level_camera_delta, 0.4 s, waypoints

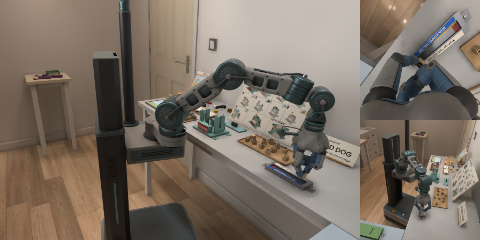R 444 468 755, 0 100 0, 84 0 54, 18, tips 0 -18 158, -22 0 94, 0 19 157, 16 0 122. Base. Camera 528, 1 36 93, 100 -2 0

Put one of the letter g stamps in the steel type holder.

R501504499501499500485t500504498i499500504m500492496r508500484 B500500500
